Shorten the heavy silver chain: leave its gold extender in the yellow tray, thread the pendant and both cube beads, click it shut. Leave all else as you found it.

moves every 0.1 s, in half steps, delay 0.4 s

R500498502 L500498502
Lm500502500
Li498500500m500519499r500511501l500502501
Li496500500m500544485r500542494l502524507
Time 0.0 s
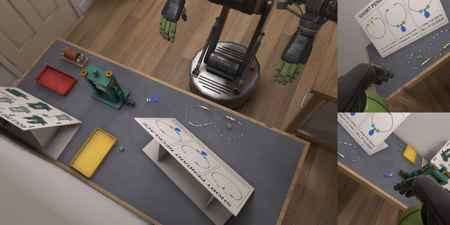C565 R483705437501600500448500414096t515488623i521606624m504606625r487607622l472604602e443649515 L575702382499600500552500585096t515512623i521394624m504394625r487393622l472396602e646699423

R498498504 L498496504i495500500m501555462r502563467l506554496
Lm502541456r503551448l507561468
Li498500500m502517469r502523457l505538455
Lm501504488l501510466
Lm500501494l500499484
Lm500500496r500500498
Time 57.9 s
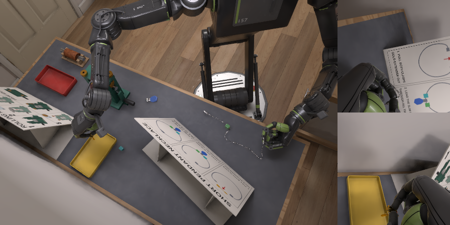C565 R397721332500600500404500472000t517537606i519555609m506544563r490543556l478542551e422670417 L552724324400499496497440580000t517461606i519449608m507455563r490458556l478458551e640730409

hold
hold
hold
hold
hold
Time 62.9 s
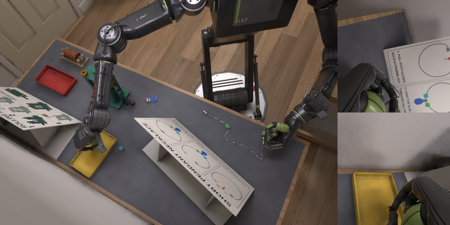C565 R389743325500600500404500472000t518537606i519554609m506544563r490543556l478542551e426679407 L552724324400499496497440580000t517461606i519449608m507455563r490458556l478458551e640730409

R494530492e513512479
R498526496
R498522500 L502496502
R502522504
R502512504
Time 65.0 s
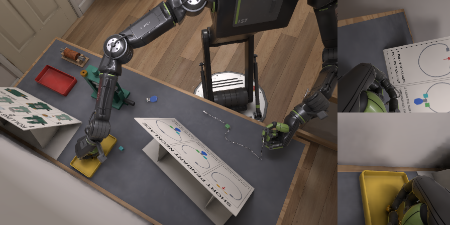C565 R386755321500600499404500471000t517537606i519554608m506544563r490543556l478542551e430684400 L552724324400499496497440580000t517461606i519449608m507455563r490458556l478458551e640731409

hold
Rt500499500i499504500m500499503r500499502l500499501
Rt500501500
Ri499503500l500500501
Ri500501500l500500501
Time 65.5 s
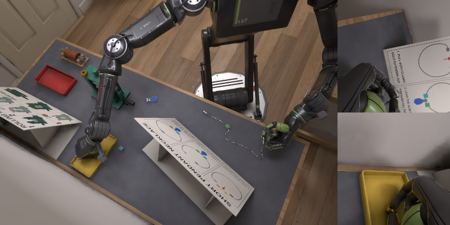C565 R386755321500600500404500471004t518532606i519559608m506544563r490543556l478542551e430684400 L552724324400499496497440580000t517461606i519449608m507455563r490458556l478458551e640731409

hold
hold
R500480502
R500464502m500500501r500499502l501500501
R502454502m500500504r500498503
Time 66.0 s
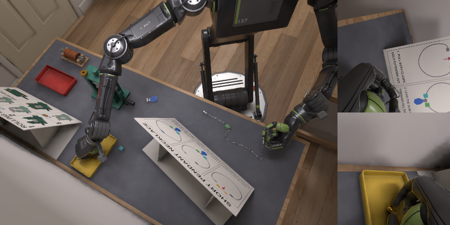C565 R386755321500600500404500471005t517533606i518562608m506543566r490542558l478541553e430684400 L552724324400499496497440580000t517461606i519449608m507455563r490458556l478458551e640731409

R502454502m500500506r500498504l501498503
R502456502m500500506r500498503l501498503
R502464502r500499503l500499502
R502476502m500500502l500500502
Ri500499499r500500502l500500502
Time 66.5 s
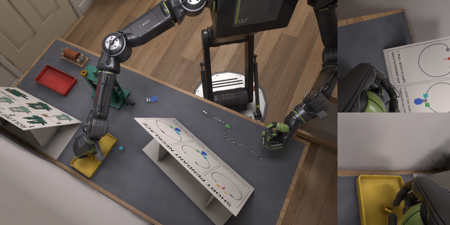C565 R386749321500600500404500471005t518533606i518562608m506543568r490541560l478541554e429681402 L552724324400499496497440580000t517461606i519449608m507455563r490458556l478458551e640731409

Rm500500501r500500502l501499502
Ri500499500l500500502
Rr500501501
Rr500501501l500500501
Rt500497500i500502500
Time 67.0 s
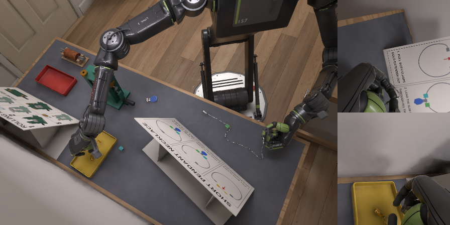C565 R386743321500600500404500471005t518533606i518562608m506543573r490539564l479539558e428680402 L552724324400499496497440580000t517461606i519449608m507455563r490458556l478458551e640731409

R512498505500496498500t500493501i499506499
R528498509500488496500i499506500
R543498514500478496500t500496500
R553500517500472496500i500501500
R561502519500470494500
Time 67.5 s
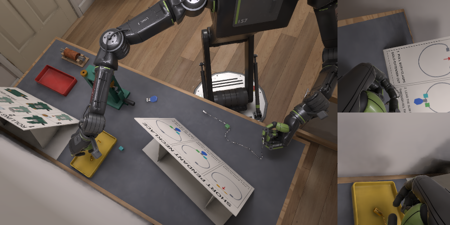C565 R386743321500600500404500471006t518531606i518563608m506543574r490540566l479539560e428680403 L552724324400499496497440580000t517461606i519449608m507455563r490458556l478458551e640731409

R563502519498468492500
R563504519498468492500
R559506517500470492500
R557508517502472492500
R553510517500474490500
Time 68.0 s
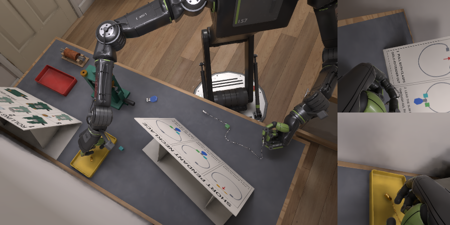C565 R399744324504600500413504450014t518526606i517568608m506543574r490540566l479539560e424675413 L552724324400499496497440580000t517461606i519449608m507455563r490458556l478458551e640731409

R543508514500480492500
R533504512500486494500
R522502507500490496500
hold
hold
